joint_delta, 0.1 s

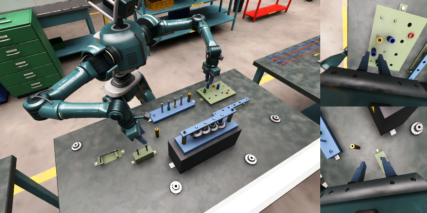R joints 119 90 -120 121 -86 70 -15, 389 -353 129, 24 23 -94, 71 -71 0, 46. L joints 92 46 -101 98 -90 81 -70, 477 223 77, -1 1 -100, 86 -52 -1, 25. Torso joints 415. Base. Camera 722 -667 779, -41 56 -72, 84 54 -6

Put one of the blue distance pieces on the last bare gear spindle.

L495499498498496495500500 B500500500
